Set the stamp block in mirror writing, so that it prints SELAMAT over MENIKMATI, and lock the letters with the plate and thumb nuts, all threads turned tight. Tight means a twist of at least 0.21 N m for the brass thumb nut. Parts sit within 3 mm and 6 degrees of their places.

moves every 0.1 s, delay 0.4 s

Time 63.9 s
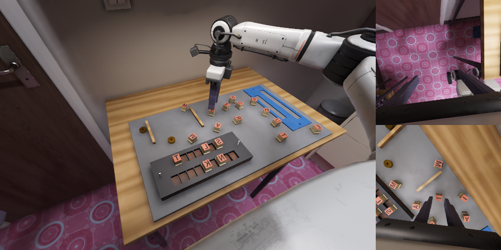C547 R526597372500600500538500593038e585531325 L396581259500600500590500543128e371542194 E475547

R500516499
R500515500
R500513501
R500509500
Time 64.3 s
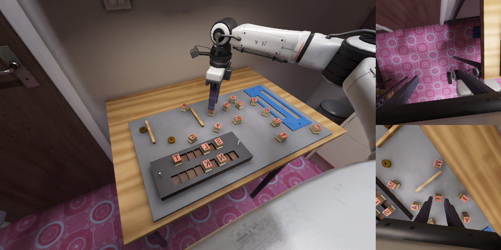C547 R526600372500600500538500593038e585532325 L396581259500600500590500543128e371542194 E475547

R499505500
R499501500
hold
R500499500500500500462
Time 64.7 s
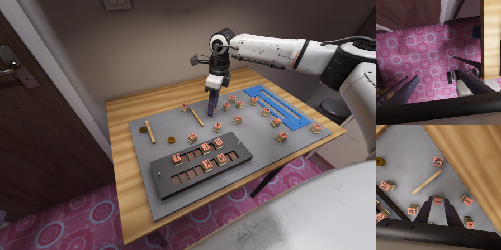C547 R526606372500600500538500593038e585534325 L396581259500600500590500543128e371542194 E475547

hold
R500500500
hold
hold
hold
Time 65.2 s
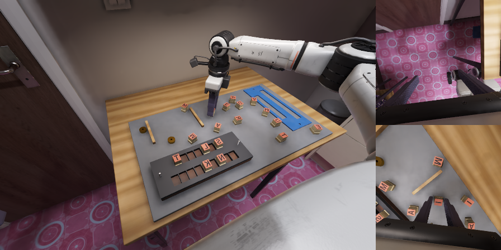C547 R526606372500600500538500593038e585535325 L396581259500600500590500543128e371542194 E475547

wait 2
R500486500
R500472499
R497469492500498500500
R493475483499494501500
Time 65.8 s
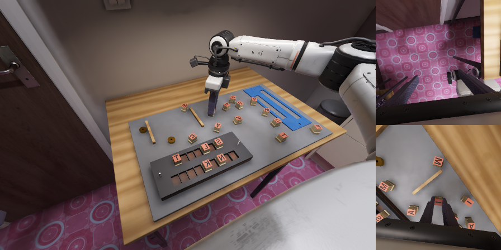C547 R526606372500600500537500593023e585535325 L396581259500600500590500543128e371542194 E475547

R485485468498490501500
R479494454497486501500
R477499448497484501500
R477500447497484502500e499497500
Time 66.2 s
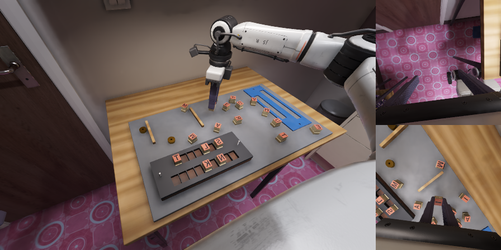C547 R525595369500600500535500594023e585531324 L396581259500600500590500543128e371542194 E475547

R477500448497484502500
R476500448497484502500
R476501447497484503500
R476501447497484503500
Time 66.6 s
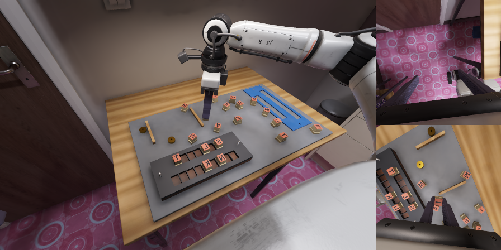C547 R515592346498600497511503599023e587529324 L396581259500600500590500543128e371542194 E475547

R476500448497484503500
R477500449497485503500
R478501451498485503500
R480501455498486503500
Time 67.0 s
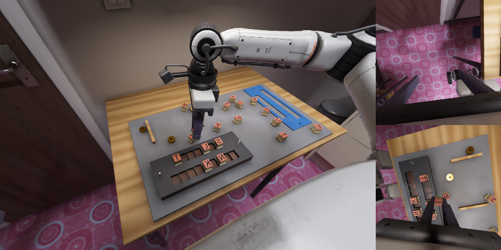C547 R504592323496600493486506599023e582529326 L396581259500600500590500543128e371542194 E475547

R485501467498490502500
R491502481499494501500
R496501492
R499500498
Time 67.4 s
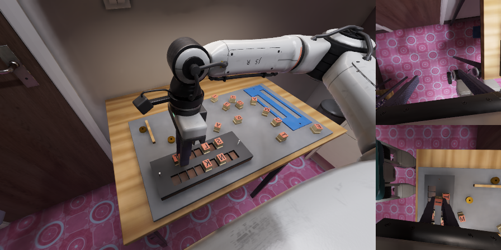C547 R496592303494599490466508594023e574530328 L396581259500600500590500543128e371542194 E475547

hold
hold
R500506500e501498500
R500511499e500501500
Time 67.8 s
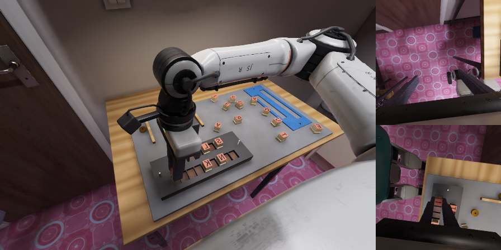C547 R492593296494599488458508590023e567530329 L396581259500600500590500543128e371542194 E475547

R500512499
R500511499
R500507500
R500505501
R501503502
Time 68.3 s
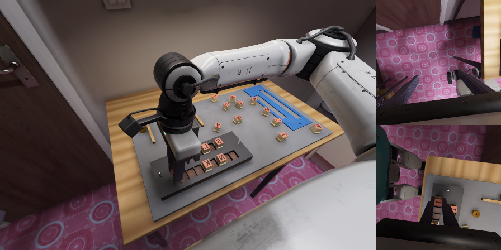C547 R492595296494599488458508591023e567530329 L396581259500600500590500543128e371542194 E475547

R501501504
R501502503502500499500
R500503502504500498500
R500505501507500497500
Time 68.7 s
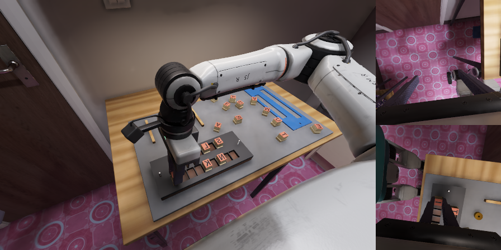C547 R492599296494599488458508591023e567532329 L396580259500600500590500543128e371542195 E475547

R500506500507500496500
R499505500506500497500
R499503499505500498500
hold
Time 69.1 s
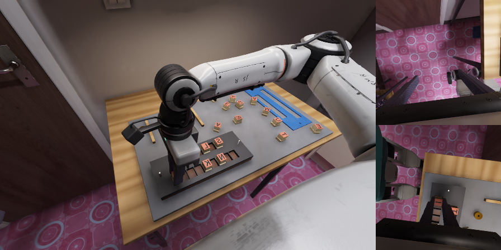C547 R492600296496600491458506591023e564531330 L396580259500600500590500543128e371542195 E475547

R500501500
R500501500
hold
R500501500500500500512
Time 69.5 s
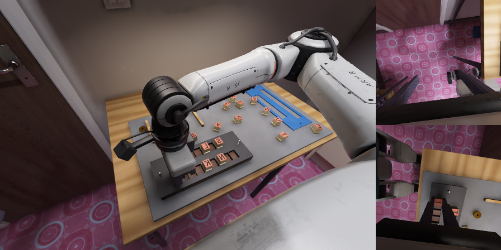C547 R492601296499600500458500591023e559530330 L396580259500600500590500543128e371542195 E475547

hold
hold
hold
R500498500
R500490500
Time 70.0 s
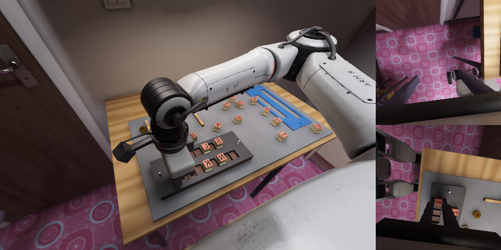C547 R492601296500600500458500591023e559530330 L396580259500600500590500543128e371542195 E475547

R500483501500501500500
R502486507500507499500
R505491516500515500503
R510495531500529500500
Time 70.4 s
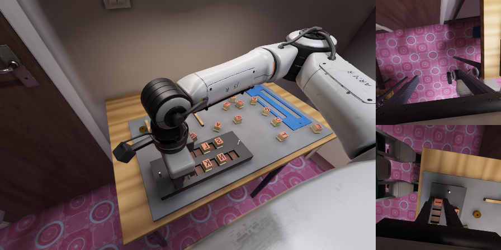C547 R492601296500600500458500591035e559530330 L396580259500600500590500543128e371542195 E475547

R515499545500541500500
R517501551500546500500
R517501551500546500500e526500495
R515502548500544500500e521497495
